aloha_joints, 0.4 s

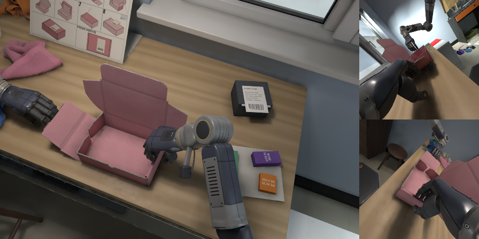R joints 38 51 -63 89 80 -88 -55, 456 -85 85, 1 2 -100, -5 100 2, 23, tips 15 28 124, 21 67 126, 4 65 125, -12 66 122, -28 69 110. L joints 71 60 -85 57 127 -94 -105, 435 305 40, 2 -50 -87, -4 87 -50, 52, tips 15 -13 125, 21 -80 126, 4 -80 125, -12 -81 122, -27 -83 109. Torso joints 528. Base. Camera 122 -223 807, 55 16 -82, 38 -92 8
[1.233, 1.047, -1.479, 0.993, 2.217, -1.636, -1.825, 0.54, 0.015, -0.013, 0.125, 0.021, -0.080, 0.126, 0.004, -0.080, 0.125, -0.012, -0.081, 0.122, -0.027, -0.083, 0.109, 0.666, 0.898, -1.093, 1.545, 1.392, -1.541, -0.958, 0.24, 0.015, 0.028, 0.124, 0.021, 0.067, 0.126, 0.004, 0.065, 0.125, -0.012, 0.066, 0.122, -0.028, 0.069, 0.110, 0.528, 0.000, 0.000, 0.000]

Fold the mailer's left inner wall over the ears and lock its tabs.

[1.234, 1.005, -1.453, 1.090, 2.291, -1.605, -1.748, 0.54, 0.015, -0.013, 0.125, 0.021, -0.080, 0.126, 0.004, -0.081, 0.125, -0.012, -0.082, 0.122, -0.027, -0.083, 0.109, 0.659, 0.890, -1.110, 1.526, 1.374, -1.537, -0.965, 0.34, 0.015, 0.028, 0.124, 0.021, 0.066, 0.125, 0.003, 0.084, 0.131, -0.012, 0.067, 0.122, -0.028, 0.069, 0.110, 0.528, 0.000, 0.000, 0.000]
